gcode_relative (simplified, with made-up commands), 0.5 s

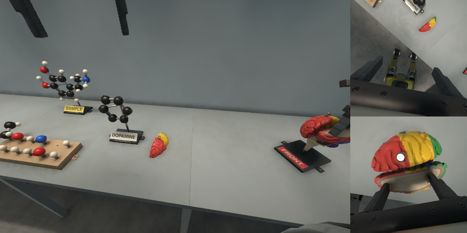R 214 -685 195, -1 0 -100, -7 -100 0, 87. L 403 16 481, 0 0 -100, 0 -100 0, 110. Base. Camera 121 -31 487, 75 -29 -60, -36 -93 0

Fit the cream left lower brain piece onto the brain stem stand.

T1 G91 G1 X8.3 Y0.0 Z-2.3 A-0.1 B-0.5 C0.6 S76.9
